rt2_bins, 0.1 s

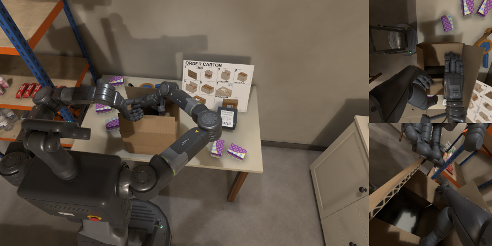R 478 -113 1017, 0 7 -100, 1 100 7, 96, tips 14 -37 106, 21 130 107, 4 132 107, -13 131 104, -31 125 83. L 407 -106 1160, 58 -69 -44, 29 -33 90, 28, tips 15 -24 125, 21 -70 126, 4 -65 124, -12 -70 122, -28 -72 109. Base. Camera -278 -391 2047, 57 6 -82, 11 -99 0

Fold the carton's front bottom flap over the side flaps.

0 128 128 127 130 128 128 0 128 128 128 128 128 128 128 128 128 128 128 128 128 128 128 133 128 125 131 130 128 169 128 128 128 128 128 128 128 127 128 128 128 128 128 128 128 128 128 128
